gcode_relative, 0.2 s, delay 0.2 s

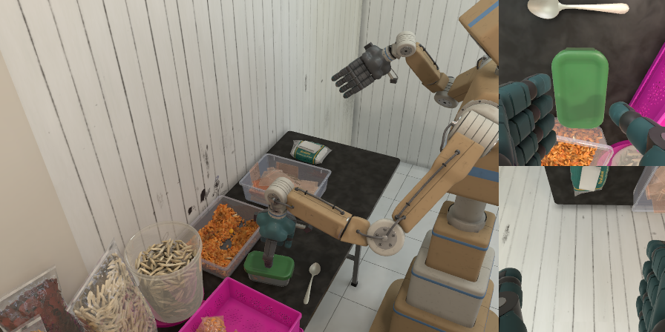R 575 -304 1192, 77 0 -64, 0 100 0, 156, tips 0 -96 181, 43 93 184, 14 93 184, -14 93 184, -43 93 184. L 530 472 896, 13 -1 -99, -25 97 -4, 74, tips 0 51 181, 43 -49 183, 14 -49 183, -14 -49 183, -43 -49 183. Camera -29 1410 2031, 45 -68 -58, -85 -52 -6

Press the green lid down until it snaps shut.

T1 G91 G1 X0.3 Y0.4 Z0.1
T2 G91 G1 X-24.7 Y9.7 Z18.1 A0.1 B-7.5 C0.1 S114.6
T2 M100 (thumb) 0.0 1.9 -0.3
T2 M100 (index) 0.0 -2.1 -0.1
T2 M100 (middle) 0.0 -2.1 -0.1
T2 M100 (ring) 0.0 -2.1 -0.1
T2 M100 (little) 0.0 -2.1 -0.1
